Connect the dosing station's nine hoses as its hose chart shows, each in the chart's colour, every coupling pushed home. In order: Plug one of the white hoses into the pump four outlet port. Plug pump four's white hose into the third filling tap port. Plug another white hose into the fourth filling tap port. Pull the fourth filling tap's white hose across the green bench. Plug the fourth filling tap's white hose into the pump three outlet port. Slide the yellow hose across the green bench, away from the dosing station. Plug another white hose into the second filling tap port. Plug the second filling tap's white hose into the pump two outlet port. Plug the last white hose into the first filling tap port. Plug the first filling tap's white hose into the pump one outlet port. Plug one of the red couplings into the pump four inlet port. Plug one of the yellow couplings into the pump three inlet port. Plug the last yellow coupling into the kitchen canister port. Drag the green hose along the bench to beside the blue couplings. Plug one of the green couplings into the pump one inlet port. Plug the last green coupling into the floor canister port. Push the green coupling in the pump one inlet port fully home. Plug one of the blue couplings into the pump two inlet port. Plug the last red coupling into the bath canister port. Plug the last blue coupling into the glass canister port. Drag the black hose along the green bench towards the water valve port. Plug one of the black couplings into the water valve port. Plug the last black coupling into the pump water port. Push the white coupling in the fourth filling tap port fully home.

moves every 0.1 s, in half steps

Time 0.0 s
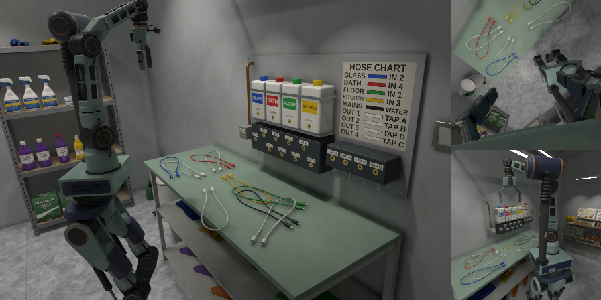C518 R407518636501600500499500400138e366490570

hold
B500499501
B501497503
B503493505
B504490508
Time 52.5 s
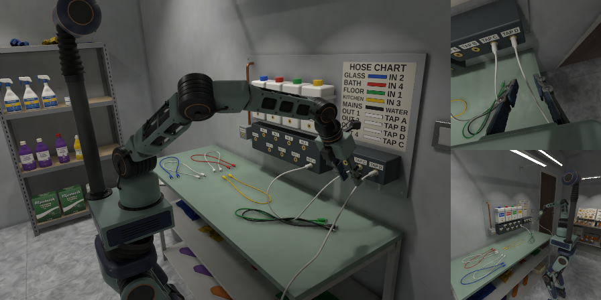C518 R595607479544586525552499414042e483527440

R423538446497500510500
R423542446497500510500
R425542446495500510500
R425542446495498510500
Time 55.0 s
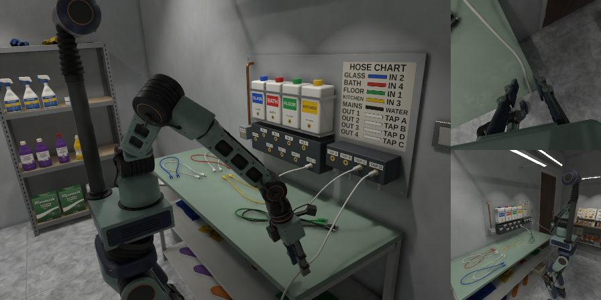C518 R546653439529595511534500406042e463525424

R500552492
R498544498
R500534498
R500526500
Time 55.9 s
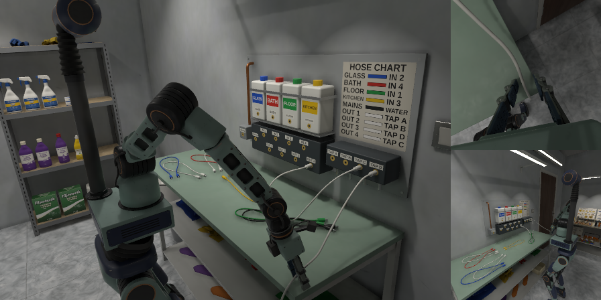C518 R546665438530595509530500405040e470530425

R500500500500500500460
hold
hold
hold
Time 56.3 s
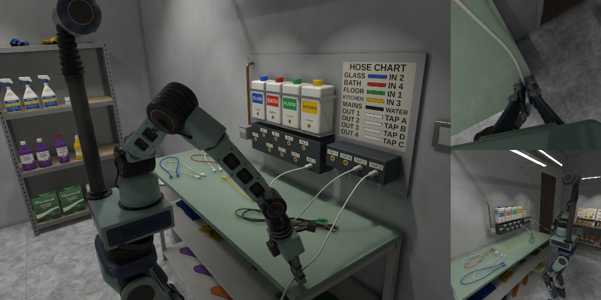C518 R546665438530595509530500405004e470530425

hold
hold
hold
hold
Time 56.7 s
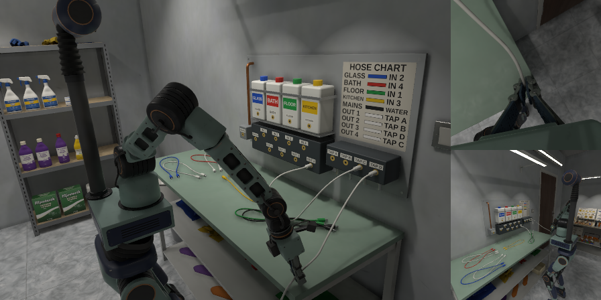C518 R546665438530595509530500405004e470530425

R498472500
R498442500
R498418502
R498410502
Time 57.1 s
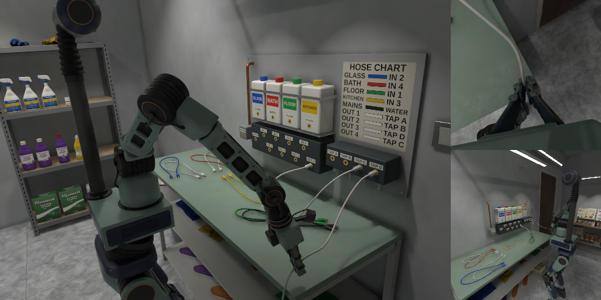C518 R546657438530595509530499405004e465524426

R496402504
R496402504e446462509
R496400506e449464513
R498400506e453464520
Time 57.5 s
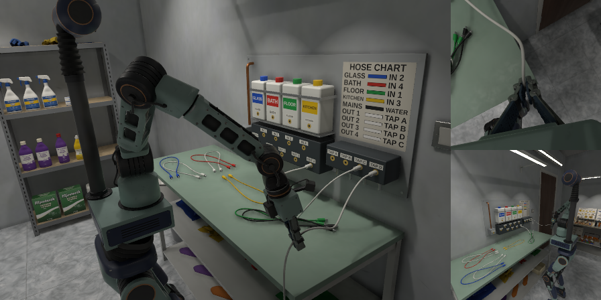C518 R545632438530595509530499405004e453514429

R498400508500504500500e457462526
R497400510500508500500e462462532
R497402512502508500500e464462540
R495402516502510502500e466464546
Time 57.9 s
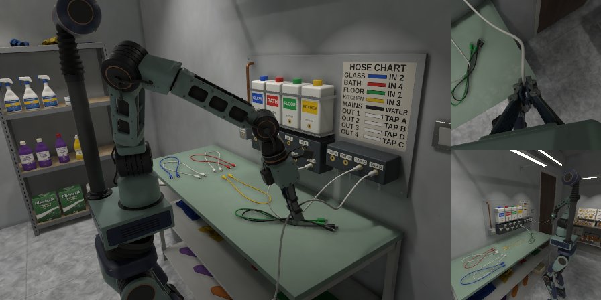C518 R544610441531595507526499403004e444505437

R493404522502516502500e471462556
R493410528500522500500e473462565
R496426536500528500500
R496444540500532500500
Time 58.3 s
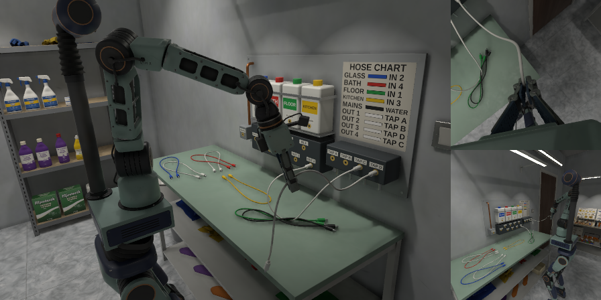C518 R543591447531595502509499400004e438497452

R496458540500534500500
R496466540502536500500
R496472540502536502500
R496478538500534502500
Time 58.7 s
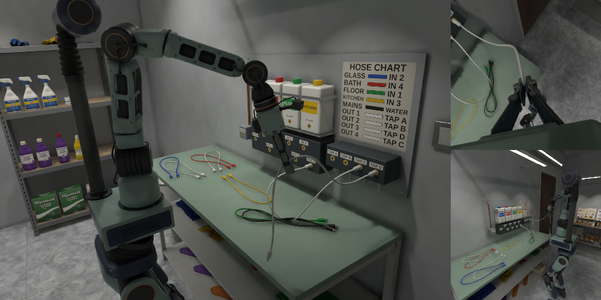C518 R542582456531595494482500402004e436492467

R496484540500534500500
R494490542500534500500
R494498542500534500500
R494502542500536500500
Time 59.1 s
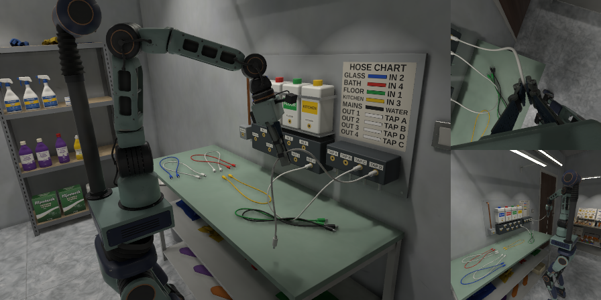C518 R541580465528595486457500410004e436491475

R492502544500536500500
R490502545500534502500
R490506545500534502500
R492508544500534500500
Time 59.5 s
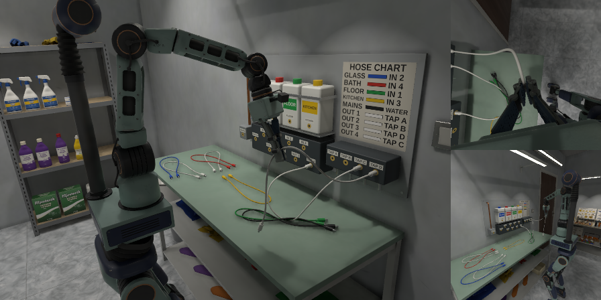C518 R539581475523595479435499424004e439491476

R492508540500530500500
R494508534502524500500
R497506520502514500500
hold
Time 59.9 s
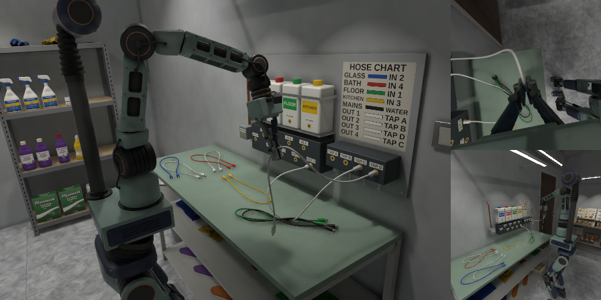C518 R538583482519595476422500437004e443492475

hold
hold
hold
hold
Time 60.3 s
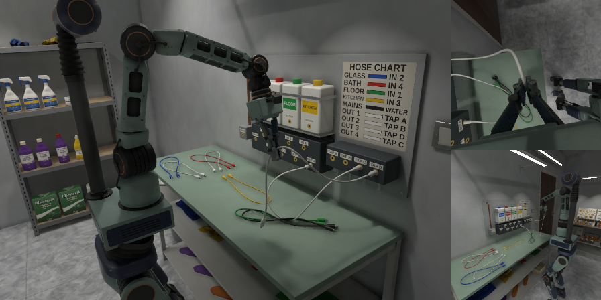C518 R538583482519595476422500437004e443492475

hold
R500500500500502500500
hold
hold
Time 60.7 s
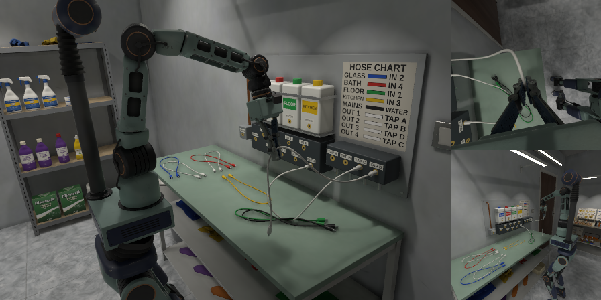C518 R538583482519595476422500437004e443492475

hold
hold
hold
hold
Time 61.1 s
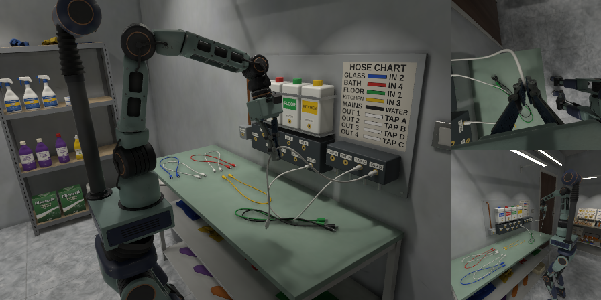C518 R538583482519595476422500438004e443492475

hold
hold
hold
hold
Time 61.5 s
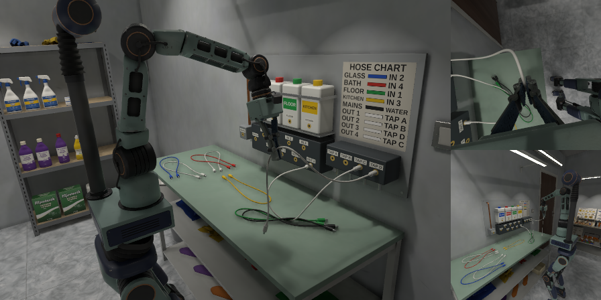C518 R538583482519595476422500438004e443492475

hold
hold
hold
hold
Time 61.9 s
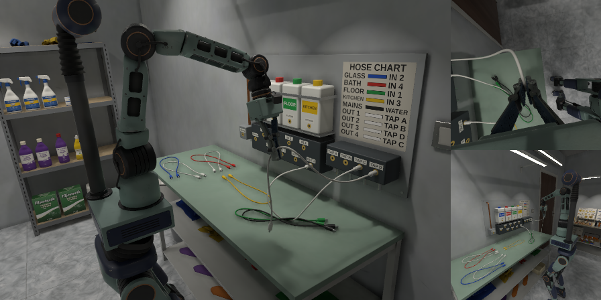C518 R538583482519595476422500438004e443492475

hold
hold
hold
hold
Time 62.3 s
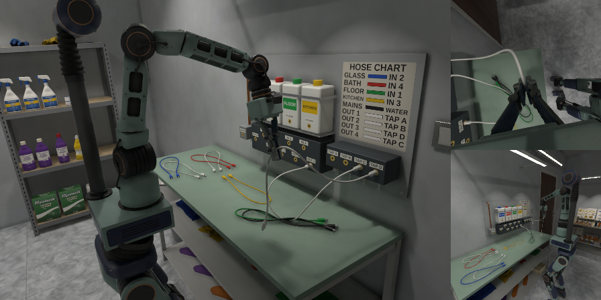C518 R538583482519595476422500438004e443492475

hold
R508524494e519506477
R517550483500502500500
R528566467500504500500
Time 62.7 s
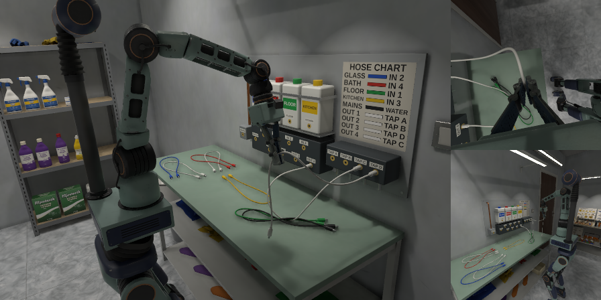C518 R540588480519595475421499438004e448494470

R534568456
R537570448500502498500
R539572444
R534576452e548534458
